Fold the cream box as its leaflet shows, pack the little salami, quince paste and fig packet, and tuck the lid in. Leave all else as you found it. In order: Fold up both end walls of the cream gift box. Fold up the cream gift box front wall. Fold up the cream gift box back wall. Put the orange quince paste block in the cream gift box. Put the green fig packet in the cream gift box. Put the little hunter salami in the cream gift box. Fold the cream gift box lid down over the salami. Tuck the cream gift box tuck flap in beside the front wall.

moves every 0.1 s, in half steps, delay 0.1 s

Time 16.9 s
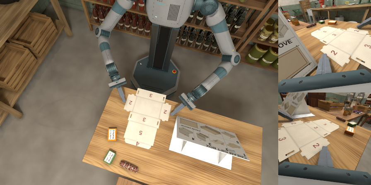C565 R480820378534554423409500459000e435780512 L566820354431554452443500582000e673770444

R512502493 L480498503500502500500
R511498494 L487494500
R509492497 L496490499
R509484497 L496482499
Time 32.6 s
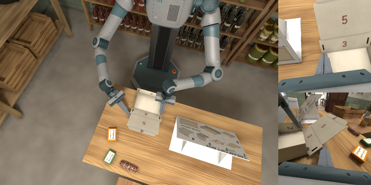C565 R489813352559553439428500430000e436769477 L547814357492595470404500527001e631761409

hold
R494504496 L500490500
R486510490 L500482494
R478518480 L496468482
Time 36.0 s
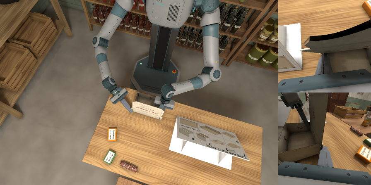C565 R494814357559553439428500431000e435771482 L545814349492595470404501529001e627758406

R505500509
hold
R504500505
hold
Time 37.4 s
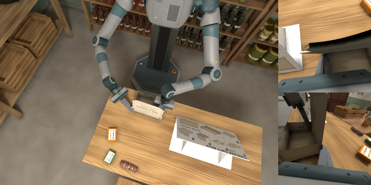C565 R494814358559553439428500431000e435771482 L545814349492595470405502532001e627757406

R440464471 L503494508501494502500
R414438480500502500500 L512480534499488504500
R412426504503506501500 L521456563
R424430507508518504500 L523420568499496503500
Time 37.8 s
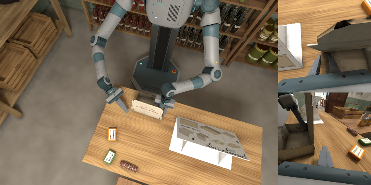C565 R484808355559553439428500431000e432767480 L546812352491595470404500528030e628758406

R438446487511530507519 L522392556499504503500
R456470461515538505500 L525388544496516506500
R465488445515542505537 L529406545493528509500
R471496438515544507500 L532432548490538512500
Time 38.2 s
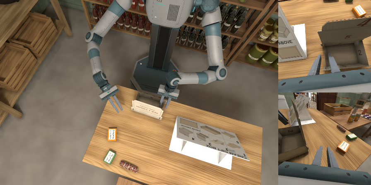C565 R473800352546559434417503444034e425761481 L549795362488594468405498532030e635755406

R471498438515544507529 L534454552488542515500
R469498439515544507500 L534470553487544516500
R469500439515544507523 L535480555487544517500
R468504437515544507500 L534486558487544517500
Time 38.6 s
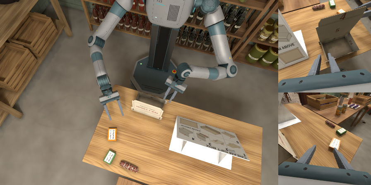C565 R468800341526567431405504468091e430760472 L555787371471590466417494555030e651752410

R468510435516544509503 L535490560487544517500
R465518432516544509500 L535490562487542517500
R467522433515542507500 L538492563487542517500
R477518455510530505500 L539494565487544517500
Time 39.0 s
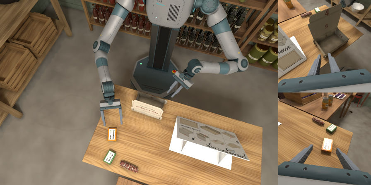C565 R462802329506574433400502493102e440759459 L561785381454583469434492575030e670750419

L539496565487544517500
L539496567487544517500
R497498503 L538498569487544516500
L541502572487544516500
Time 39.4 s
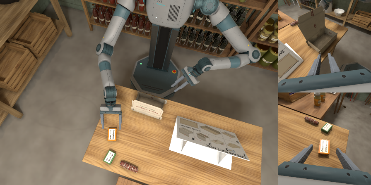C565 R460804325498577436400500503102e447757452 L568785392439576477457493590030e688742431

L542508574487544517500
L547514576487544517500
L546516573487540517500
L534512552491528512500
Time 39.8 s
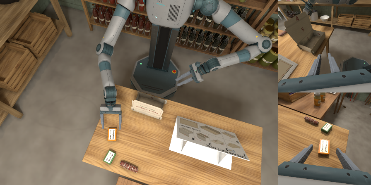C565 R460804324498577436400500503102e447756452 L576787404427568489483498599030e702729442

R499498503 L515504529
hold
hold
L499500503
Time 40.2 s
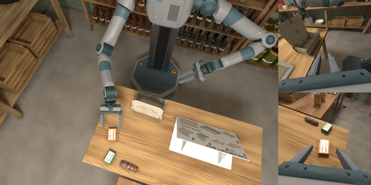C565 R460804324498577436400500503102e447756452 L579788409424564494492500600030e706723446

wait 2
L499498503
L497498503
R497498503 L495496504
hold
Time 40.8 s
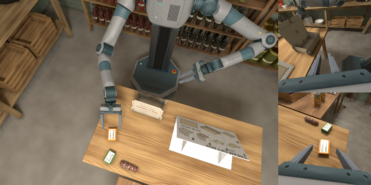C565 R460804324498577436400500503102e447756452 L579788409424564494492500600030e706723446

hold
hold
R498522490
R499548475500496500500
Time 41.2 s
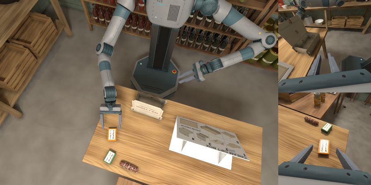C565 R460804325498577436400500503102e447756452 L579788409424564494492500600030e706723446

R500570464
R497570463500494500500
R496554472
R498534484
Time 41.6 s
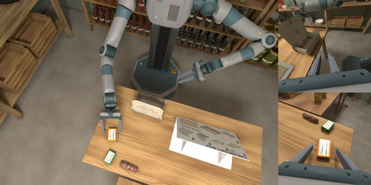C565 R460816318500577436400500501102e453755447 L579788409424564494492500600030e706723446

R500514494
hold
hold
R499498503500500500460
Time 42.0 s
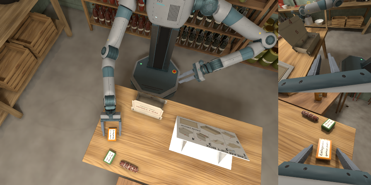C565 R460819317500577436400500500102e456754444 L579788409424564494492500600030e706723446

R499498503500500500460
R499496503500500500460
R499496503498500501482
hold
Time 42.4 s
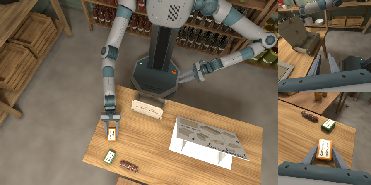C565 R460819316500577436400500500060e456754444 L579788409424564494492500600030e706723446

hold
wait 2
R500454511500500500500
R500410517
R502372523500498500500
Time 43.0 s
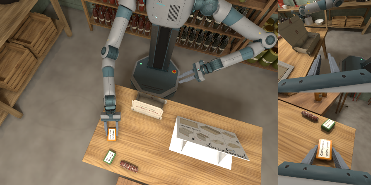C565 R460818317500577436400500500059e456755445 L579788409424564494492500600030e706723446

R510364526500494500500
R518364525500490500500
R528366524499486498500
R534368522499482498500e472464493
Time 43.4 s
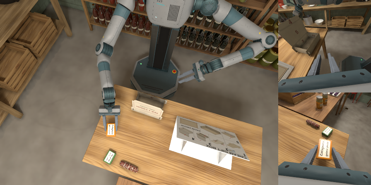C565 R461796321501577436400499498059e446751448 L579788409424564494492500600030e706723446

R538368522499478498500
R539370526500478500500
R542368527500476500500
R551374535500474500500
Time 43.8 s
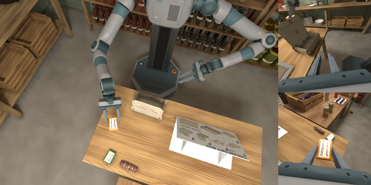C565 R467774324508577436401500487059e441745447 L579788409424564494492500600030e706723446

R556380543502472499500
R567392554502470499500
R575404566500466500500
R586420577499462498500
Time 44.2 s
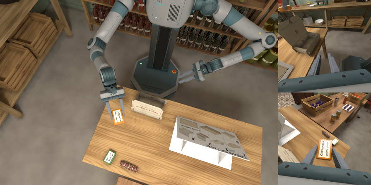C565 R477754331518577439404499471059e437736445 L579788409424564494492500600030e706723446

R591436586499460498500e494494502
R596454593501460497500
R598470598502460499500
R598486600502460499500
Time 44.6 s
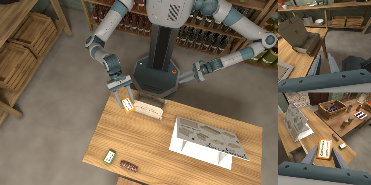C565 R492742344531577444413500451059e435735446 L579788409424564494492500600030e706723446

R599498602500458500500
R600512600499458498500
R603526595499458498500
R600548583501458497500
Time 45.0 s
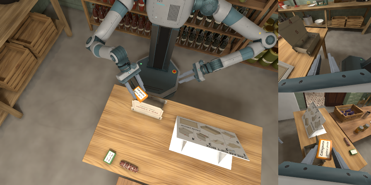C565 R509742361543577453427499432059e435737447 L579788409424564494492500600030e706723446

R593570568502458499500
R580590545502462499500e536558510
R567604527502468499500
R551616505499474498500
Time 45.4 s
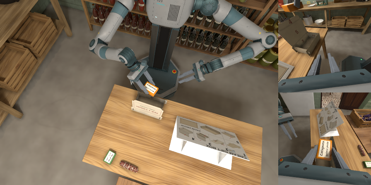C565 R527755374554577467448500415059e441748449 L579788409424564494492500600030e706723446

R537620491500480500500
R530624483500482500500
R529622479500484500500
R526622478497484499500
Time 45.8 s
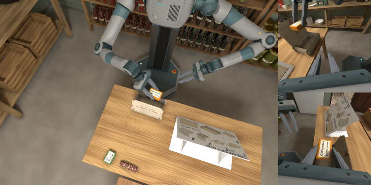C565 R534774372558577474458501409059e445754451 L579788409424564494492500600030e706723446

R524616478497486499500
R515580484
R508538493498496501500
hold
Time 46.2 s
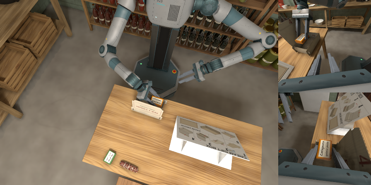C565 R538794368561577479467501406059e452761452 L579788409424564494492500600030e706723446

R497498503
hold
hold
hold
R499524498
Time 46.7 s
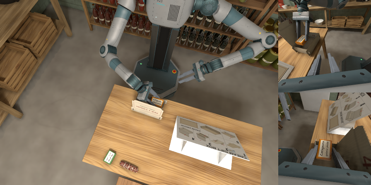C565 R538796368560577479467500406059e452761452 L579788409424564494492500600030e706723446

R499554496500502500500e519524510
R499576498
R498576501
R499572503
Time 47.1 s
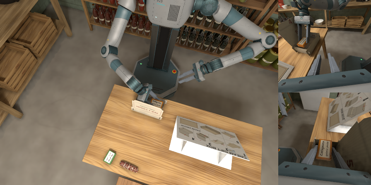C565 R538803367560577479466500406059e454764454 L579788409424564494492500600030e706724446

R499572503
R499556503
R499538503500500500515
R499516503
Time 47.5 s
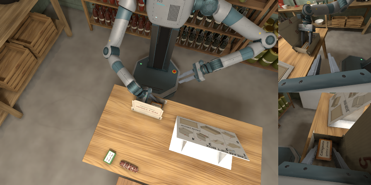C565 R538816367560577479466500406059e457768456 L579788409424564494492500600030e706724446

hold
R499498503
hold
hold
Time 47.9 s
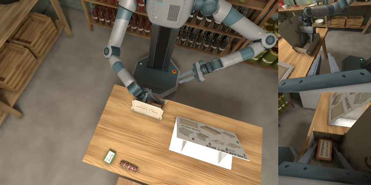C565 R538818367560577479466500406074e457769457 L579788409424564494492500600030e706724446

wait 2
R493454505
R488412507
R477376508500504500500
R469378515500508500500e458468496
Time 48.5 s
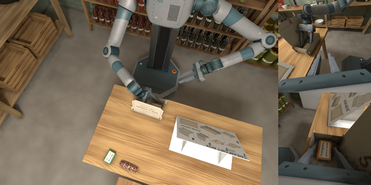C565 R538812367560577478466500406074e455767456 L579788409424564494492500600030e706724446

R448396526500518500500
R426422538499530498500
R409448544499540498500
R401464545499544498500
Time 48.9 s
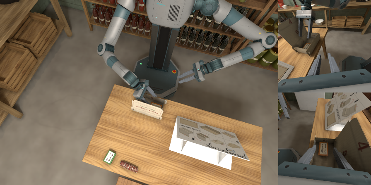C565 R530794371557577472457500410074e446762459 L579788409424564494492500600030e706723446

R397474538500544500500
R392480531502544499503
R385484523502544499500
R378488517500546500506
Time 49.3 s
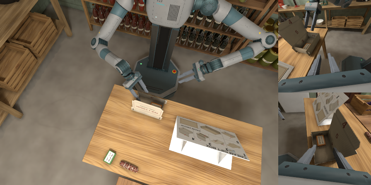C565 R512788377548577458434500424074e433763472 L579788410424564494492500600030e706723446

R372490511500546500500
R370492507500546500503
R367492502500544500500
R366496500500544500504
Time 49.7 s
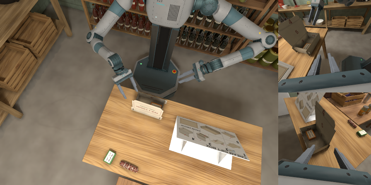C565 R490786379535577446416500445083e424762484 L579788409424564494492500600030e706723446

R363496497498544501500
R362498495498546501503
R362498495499546503500
R362500495501544502503
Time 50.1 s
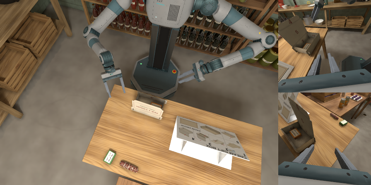C565 R467786379520577439405500470090e418760493 L579788409424564494492500600030e706723446

R361500498501544502500
R361502498500544500500
R362504501500544500500
R362504501499542503503
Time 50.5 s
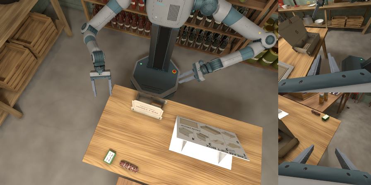C565 R442786378503577436400500496093e415758498 L579788409424564494492500600030e706724446

R363506505499542503500
R362508508499542503500
R366512513500540500500
R365514515500538500500
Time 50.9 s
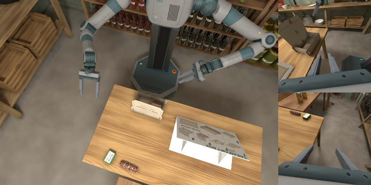C565 R418788378486577437402500521096e413757501 L579788409424564494492500600030e706724446

R366518519501538502500
R373516519499536503500
R414512514499524503500
R456504508
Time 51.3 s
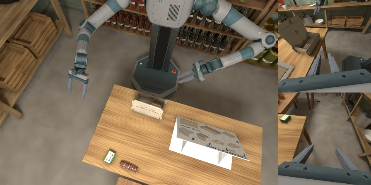C565 R393791381472577443411500545096e412755503 L579788409424564494492500600030e706724446

hold
hold
hold
hold
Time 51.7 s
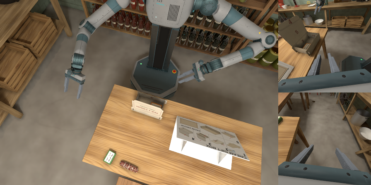C565 R389792381470577443412500547096e412755503 L579788409424564494492500600030e706723446

hold
R503498501
hold
hold
hold
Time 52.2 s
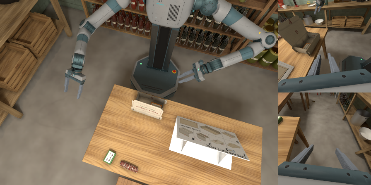C565 R390792381469577443412500547096e412755503 L579788409424564494492500600030e706723446

hold
B506504503
B515510509
R503498497 B526518517
B536524523
